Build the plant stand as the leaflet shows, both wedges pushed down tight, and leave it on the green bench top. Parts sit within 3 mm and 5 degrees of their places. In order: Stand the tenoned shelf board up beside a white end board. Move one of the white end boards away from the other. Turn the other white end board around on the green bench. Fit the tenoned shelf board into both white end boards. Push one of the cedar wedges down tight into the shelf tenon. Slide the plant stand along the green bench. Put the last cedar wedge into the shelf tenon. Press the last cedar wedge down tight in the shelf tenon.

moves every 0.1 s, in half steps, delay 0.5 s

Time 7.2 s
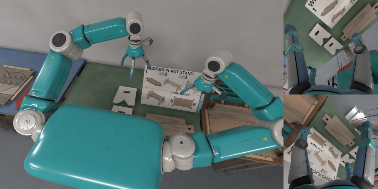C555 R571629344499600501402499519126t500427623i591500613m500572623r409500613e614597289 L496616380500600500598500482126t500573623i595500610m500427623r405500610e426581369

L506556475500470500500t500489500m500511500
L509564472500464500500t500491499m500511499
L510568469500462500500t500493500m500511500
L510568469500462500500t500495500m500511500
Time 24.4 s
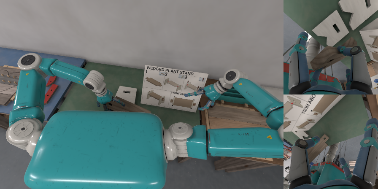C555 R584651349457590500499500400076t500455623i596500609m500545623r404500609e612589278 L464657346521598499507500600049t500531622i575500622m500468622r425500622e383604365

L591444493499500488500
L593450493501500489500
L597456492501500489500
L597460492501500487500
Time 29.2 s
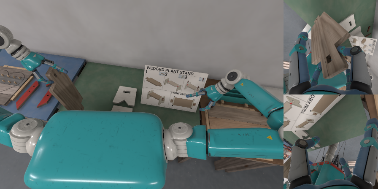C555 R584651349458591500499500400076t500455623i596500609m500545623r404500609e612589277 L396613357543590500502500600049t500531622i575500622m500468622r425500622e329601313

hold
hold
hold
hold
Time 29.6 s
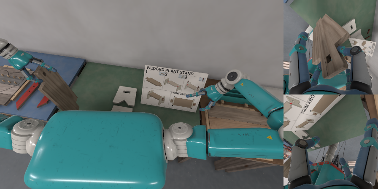C555 R584651349458591500499500400076t500455623i596500609m500545623r404500609e612589277 L387613359543590500501500600049t500531622i575500622m500468622r425500622e328600307

L500496498
hold
hold
R490498502502492500500t500499500m500501500
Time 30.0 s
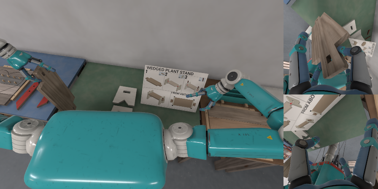C555 R585651349458591500499500400076t500455623i596500609m500545623r404500609e612589277 L386613359543590500501500600049t500531622i575500622m500468622r425500622e328600306

R477498508504484499500
R466498513506474500500 L500496500
R457498517508466500500
R454498520508464500500
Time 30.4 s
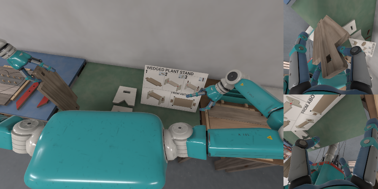C555 R585651349458591500499500400076t500455623i596500609m500545623r404500609e612589277 L386614359543590500501500600049t500531622i575500622m500468622r425500622e328600306

R452498521508464500500 Lt500476490m500535482
R451498519508464500500
R453496518508464498500
R454496520508464498500
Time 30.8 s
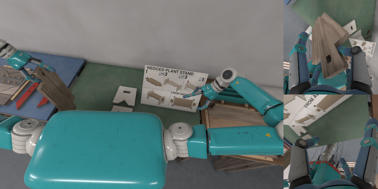C555 R578651352458591497517504402077t500455623i596500609m500545623r404500609e614591283 L386614359543590500501500600049t500531622i575500622m500468622r425500622e328600306

R454498520508464500500
R452498521508464500500
R452498521508462500500
R451498519508464500500e487512561
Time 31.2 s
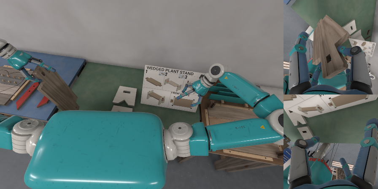C555 R568651356460591491540509409077t500455623i596500609m500545623r404500609e615595291 L386614359543590500501500600049t500531622i575500622m500468622r425500622e328600306

R453498518508464500500
R453496518508464500500
R452496521508464500500
R452498521508464500500
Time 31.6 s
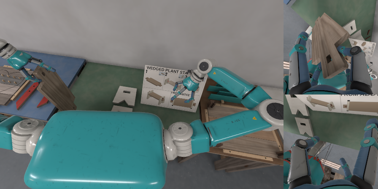C555 R558651361464592486563513424077t500455623i596500609m500545623r404500609e615600304 L386614359543590500501500600049t500531622i575500622m500468622r425500622e328600306

R451498519510464499500
R453496518510464499500
R453496518508464500500
R454498520508464498500
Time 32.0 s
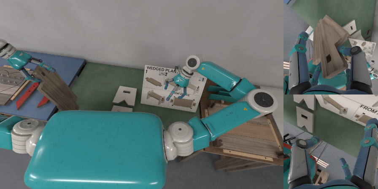C555 R546651366469593482583518448077t500455623i596500609m500545623r404500609e611604320 L386614359543590500501500600049t500531622i575500622m500468622r425500622e328600306

R452498521508464498500
R451498519508464500500
R451498519508464500500
R451498519508464500500
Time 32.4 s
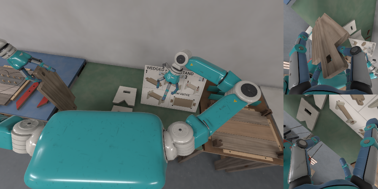C555 R537651369474595481593520470077t500455623i596500609m500545623r404500609e606606330 L386614359543590500501500600049t500531622i575500622m500468622r425500622e328600306

R451496519508464500500
R451496519508464500500
R451498519508462500500
R453506518508464500500
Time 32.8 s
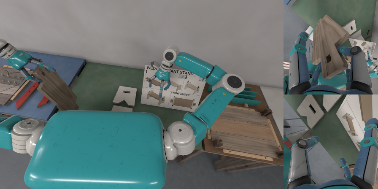C555 R526651374480596480598520498077t500455623i596500609m500545623r404500609e597608342 L386614359543590500501500600049t500531622i575500622m500468622r425500622e328600306

R453512518510464499500e454500528
R451522519510464499500
R451534519508464500500
R451548519508464500500
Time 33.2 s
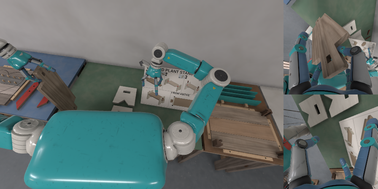C555 R515651379487597481594519529077t500455623i596500609m500545623r404500609e584610353 L386614359543590500501500600049t500531622i575500622m500468622r425500622e328600306

R453560518508464500500
R451566519508464500500
R451570519508464500500
R451570517510464499500
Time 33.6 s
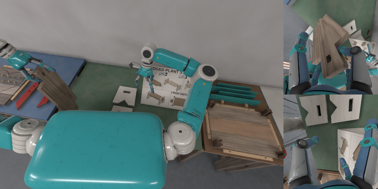C555 R505655383491598484584516552077t500455623i596500609m500545623r404500609e576610358 L386614359543590500501500600049t500531622i575500622m500468622r425500622e328600306

R451570519510464499500
R453570518508464500500
R453570518508462500500
R451570519508462500500
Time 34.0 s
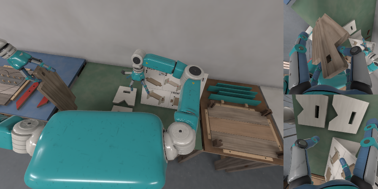C555 R494671388496599488565511575077t500455623i596500609m500545623r404500609e562619364 L386614359543590500501500600049t500531622i575500622m500468622r425500622e328600306

R453568518508466500500
R460558514508470500500
R469544510506476500500
R481524505504486501500
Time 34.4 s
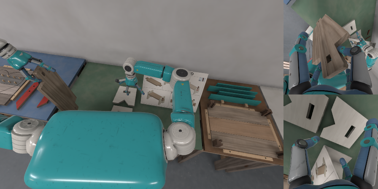C555 R485685392499600493545507589077t500455623i596500609m500545623r404500609e553625366 L386614359543590500501500600049t500531622i575500622m500468622r425500622e328600306

R492508502
R498500500
hold
hold
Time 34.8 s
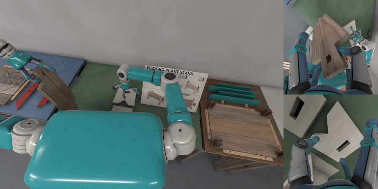C555 R475700396501600499520501598077t500455623i596500609m500545623r404500609e539633366 L386614359543590500501500600049t500531622i575500622m500468622r425500622e328600306

hold
R500518498
R500540498
R498544499
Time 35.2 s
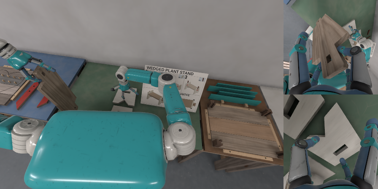C555 R473701397500600500517500598077t500455623i596500609m500545623r404500609e538634365 L386614359543590500501500600049t500531622i575500622m500468622r425500622e328600306

R498536499
R500530498
R500524498
R500512498
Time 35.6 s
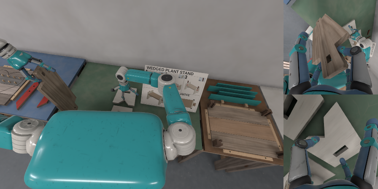C555 R473705397500600500518500598077t500455623i596500609m500545623r404500609e537635365 L386614359543590500501500600049t500531622i575500622m500468622r425500622e328600306

hold
hold
R502498500t500504500m500496500
Rt500512500m500489500
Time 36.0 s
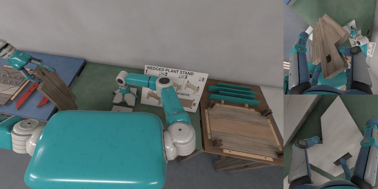C555 R473713397500600500518500598077t500455623i596500609m500545623r404500609e535640364 L386614359543590500501500600049t500531622i575500622m500468622r425500622e328600306

Rt500507499i499500501m500490499r501500501
Rt500516496i495500504m500476494r505500504
Rt500522492m500465487
Rt500525491i495500504m500464485r505500504
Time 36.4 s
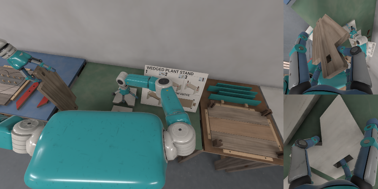C555 R473714397500600500517500598076t500455623i596500609m500545623r404500609e535641364 L386614359543590500501500600049t500531622i575500622m500468622r425500622e328600306

R500492498t500528489i495500504m500462483r505500504
R500470498i495500504r505500504
R500446498i494500504r506500504
R500428498t500527490i494500504r506500504
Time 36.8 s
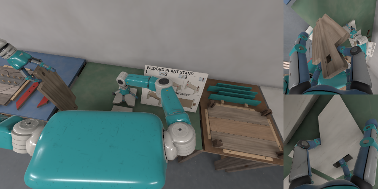C555 R473714397500600500518500598062t500462623i593500611m500538623r407500611e535641364 L386614359543590500501500600049t500531622i575500622m500468622r425500622e328600306

R501418498i494500504r506500504
R501402498
R500392498
R500386498
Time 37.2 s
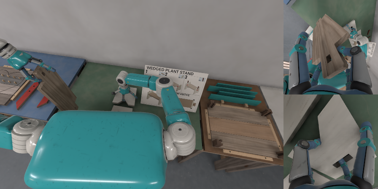C555 R473709397500600500518500598060t500463622i587500616m500537623r413500616e536638364 L386614359543590500501500600049t500531622i575500622m500468622r425500622e328600306

R501384498
R503384495
R505386495500502500500
R517394485502512500500i496500503r504500502
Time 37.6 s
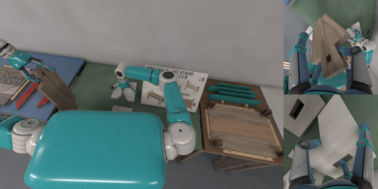C555 R473692397500600500518500598060t500463622i586500616m500537623r414500617e538630366 L386614359543590500501500600049t500531622i575500622m500468622r425500622e328600306

R531408478502524500500
R544440468500532500500
R551470464500536500500i498500501r506500503
R553490464500538498500
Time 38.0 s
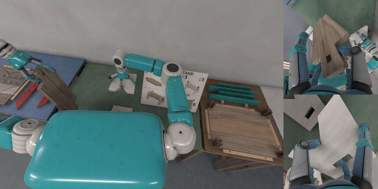C555 R473668396500600500518500598060t500463622i586500616m500537623r414500617e540617367 L386614359543590500501500600049t500531622i575500622m500468622r425500622e328600306

R550494462500538500500
R550496462500538500500
R552498462500538500500
R552496462500538500500
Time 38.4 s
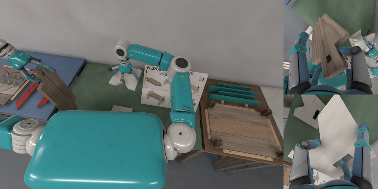C555 R480652391500600500536500593060t500463622i586500617m500537623r414500616e547607366 L386614359543590500501500600049t500531622i575500622m500468622r425500622e328600306

R550496462500538500500
R550498462500538498500
R550502462500538498500
R552512462500538500500
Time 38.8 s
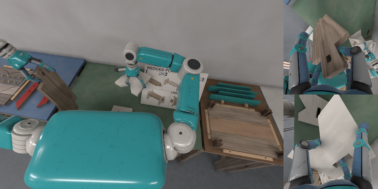C555 R493652383500600501564500577060t500463622i586500617m500537623r415500616e562606363 L386614359543590500501500600049t500531622i575500622m500468622r425500622e328600306

R552528462500538500500
R551552464500538500500
R549574465498536500500
R544586468498534500500
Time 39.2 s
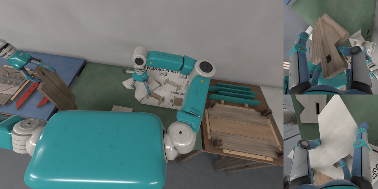C555 R504652375500600500583499556060t500463622i586500617m500537623r415500616e574605358 L386614359543590500501500600049t500531622i575500622m500468622r425500622e328600306

R540592471500530500500
R538596472500528500500
R536592472500528500500
R533582475500526500500
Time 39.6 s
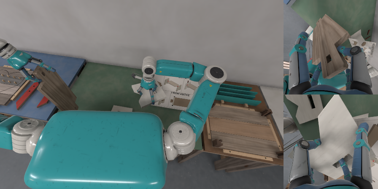C555 R515664368500600500595500531060t500463622i586500617m500537623r415500616e586610352 L386614359543590500501500600049t500531622i575500622m500468622r425500622e328600306

R528564479502520500500
R515536488
R505508495500502500500
hold
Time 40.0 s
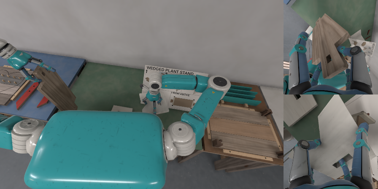C555 R523685362500600499600500508060t500463622i586500617m500537623r415500616e594621346 L386614359543590500501500600049t500531622i575500622m500468622r425500622e328600306

hold
hold
hold
B500500495
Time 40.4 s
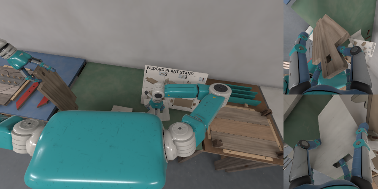C555 R527695359500600500600500499060t500463622i586500617m500537623r415500616e596627343 L386614359543590500501500600049t500531622i575500622m500468622r425500622e328600306

B501500481
B502500463
R503498497 L502494499 B502499452
R502498499500502500500 B501498452
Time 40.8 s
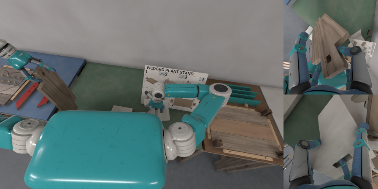C555 R527694359500600500600500499060t500463622i586500617m500537623r415500616e596627343 L386614359543590500501500600049t500531622i575500622m500468622r425500622e328600306

B501496461
B501495479
L498496496500500500500
hold
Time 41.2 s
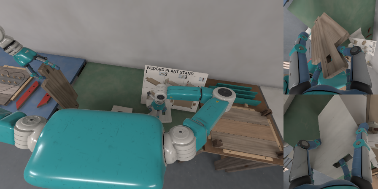C555 R531694356500600500600500493060t500463622i586500617m500537623r415500616e599627337 L391614365543590497508500600049t500531622i575500622m500468622r425500622e329600314

hold
R499496498
hold
hold
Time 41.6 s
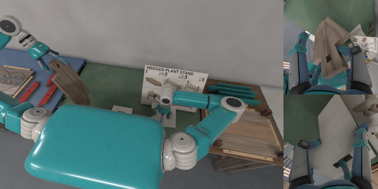C555 R538695351500600500599500483060t500463622i586500617m500537623r415500616e604627323 L399614373542590493517500599049t500531622i575500622m500468622r425500622e332600330

hold
R500520496 B500500500
R500546496
R500558496
